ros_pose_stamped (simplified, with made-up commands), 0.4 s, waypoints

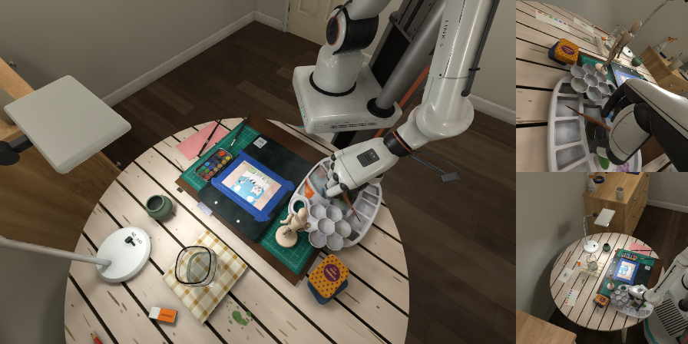R 127 421 21, 0 0 -100, 98 18 0, 10, tips 24 44 154, 25 89 157, 9 62 102, -14 58 87, -31 56 79. Camera 402 651 596, -5 -50 -86, -99 10 0
pose: {position: {x: 0.1270, y: 0.4208, z: 0.0213}, orientation: {x: 0.639, y: 0.770, z: 0.000, w: 0.002}}
gripper: {position: 0.0098}
thumb: {thumb_x: 0.0239, thumb_y: 0.0442, thumb_z: 0.1543}
index: {index_x: 0.0250, index_y: 0.0886, index_z: 0.1566}
middle: {middle_x: 0.0091, middle_y: 0.0620, middle_z: 0.1017}
ring: {ring_x: -0.0144, ring_y: 0.0576, ring_z: 0.0871}
little: {little_x: -0.0313, little_y: 0.0564, little_z: 0.0787}

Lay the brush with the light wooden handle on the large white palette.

pose: {position: {x: 0.1268, y: 0.4208, z: 0.0353}, orientation: {x: 0.638, y: 0.770, z: 0.000, w: 0.003}}
gripper: {position: 0.0096}
thumb: {thumb_x: 0.0240, thumb_y: 0.0445, thumb_z: 0.1543}
index: {index_x: 0.0243, index_y: 0.0888, index_z: 0.1565}
middle: {middle_x: 0.0092, middle_y: 0.0616, middle_z: 0.1055}
ring: {ring_x: -0.0143, ring_y: 0.0575, ring_z: 0.0921}
little: {little_x: -0.0299, little_y: 0.0563, little_z: 0.0822}
